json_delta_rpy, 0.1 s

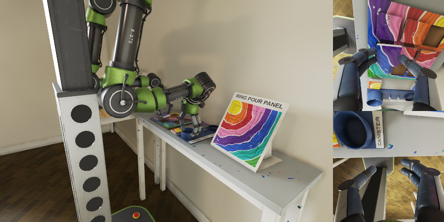R 312 -165 88, 0 0 -100, 6 -100 0, 55, tips 0 -37 145, 12 36 147, -12 36 147. L 404 179 61, 6 1 -100, 100 8 6, 47, tips 0 32 145, 12 -33 147, -12 -32 146. Base. Camera -198 -737 420, 53 79 -30, 83 -56 0

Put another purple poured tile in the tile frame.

{"left": {"position": {"x": -1.1, "y": -1.6, "z": -3.5}, "rotation": {"roll": 0.3, "pitch": 0.0, "yaw": -0.7}, "grip": 0.26}}
